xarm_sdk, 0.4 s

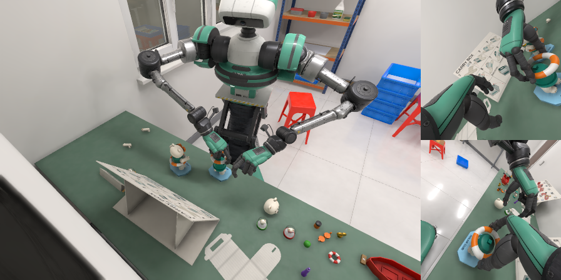R 401 20 933, -1 0 -100, 27 96 -1, 78, tips 15 0 125, 23 95 128, 6 91 126, -10 43 56, -22 42 51. L 474 151 963, 34 -17 -92, -63 69 -36, 60, tips 15 -9 124, 24 -84 125, 6 -84 125, -10 -40 66, -21 -39 60. Base. Camera 983 248 1619, -66 -31 -68, -40 92 -2
right.set_servo_cartesian([401.1, 20.3, 933.5, -179.7, -0.6, 164.5])
right.set_gripper_position(693)
right.move_thumb(14.9, -0.3, 125.0)
right.move_index(23.0, 94.6, 127.5)
right.move_middle(6.3, 91.2, 125.8)
right.move_ring(-9.9, 42.7, 56.1)
right.move_little(-22.0, 42.1, 50.7)
left.set_servo_cartesian([474.4, 151.1, 962.9, -158.6, 7.3, -135.1])
left.set_gripper_position(530)
left.move_thumb(14.9, -9.4, 124.0)
left.move_index(23.6, -84.1, 125.4)
left.move_middle(5.8, -84.4, 124.9)
left.move_ring(-9.8, -39.8, 66.1)
left.move_little(-21.0, -39.4, 59.9)
base.move(0.0, 0.0, 0.0)

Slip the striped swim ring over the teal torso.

right.set_servo_cartesian([409.9, 23.1, 932.2, -181.2, -1.7, 165.8])
right.set_gripper_position(562)
right.move_thumb(15.2, 18.1, 125.9)
right.move_index(22.4, 93.7, 127.6)
right.move_middle(6.7, 78.7, 124.6)
right.move_ring(-10.0, 42.9, 56.1)
right.move_little(-21.6, 42.1, 50.6)
left.set_servo_cartesian([474.4, 151.0, 962.9, -158.6, 7.3, -135.1])
left.move_thumb(15.0, -9.5, 124.0)
left.move_index(23.6, -84.4, 125.4)
left.move_middle(5.8, -84.3, 124.8)
left.move_ring(-9.8, -39.8, 66.0)
left.move_little(-21.7, -39.5, 59.5)
base.move(0.0, -0.2, 0.0)
